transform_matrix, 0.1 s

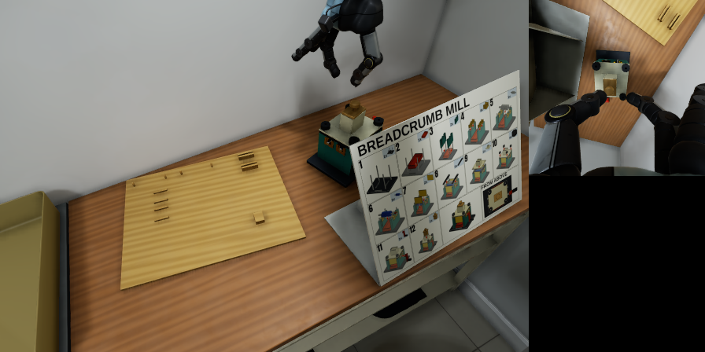R 716 -117 285, 0 0 -100, 96 27 -1, 34, tips 0 -30 176, 30 124 157, 0 27 178, -30 124 157. Base. Camera 220 311 653, 62 -25 -74, -45 -89 -8
matrix: -0.273 0.962 -0.005 0.716 0.962 0.273 -0.004 -0.117 -0.002 -0.006 -1.000 0.285; gripper: 0.034; thumb: 0.000 -0.030 0.176; index: 0.030 0.124 0.157; middle: 0.000 0.027 0.178; ring: -0.030 0.124 0.157
base: 0.000 0.000 0.000

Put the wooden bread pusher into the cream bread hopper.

done
